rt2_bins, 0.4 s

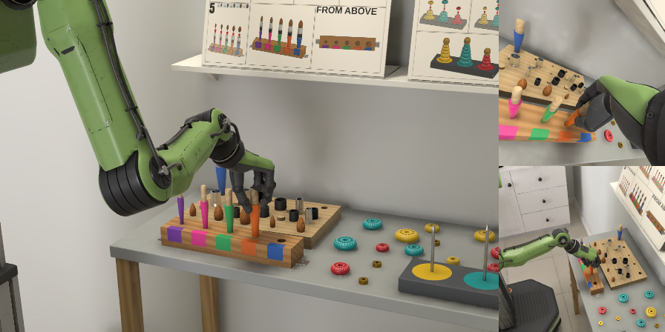R 430 -309 113, 9 -4 -100, 92 -37 10, 15, tips 15 32 124, 24 62 125, 6 62 125, -10 43 56. Base. Camera -969 -985 707, 85 42 -31, 43 -90 -3

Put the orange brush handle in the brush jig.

0 128 128 120 128 128 131 254 128 128 128 128 128 128 128 128 128 128 128 128 128 128 128
